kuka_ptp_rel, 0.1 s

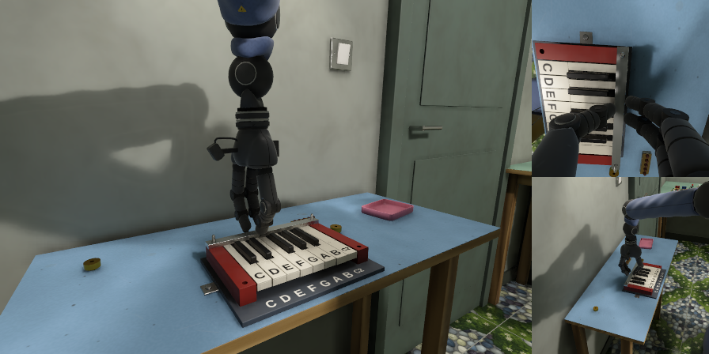R joints 102 7 107 114 68 4 -129, 461 -711 861, -2 0 -100, 16 -99 -1, 13, tips 0 -19 176, 15 17 178, -15 17 178. Torso joints 665. Base. Camera 608 -241 1047, -33 -92 -20, -94 34 -1

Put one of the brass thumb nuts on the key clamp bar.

PTP_REL {A1 0.19, A2 -0.04, A3 -0.24, A4 0.09, A5 0.12, A6 0.22, A7 -0.09}
GRIP(13.3)
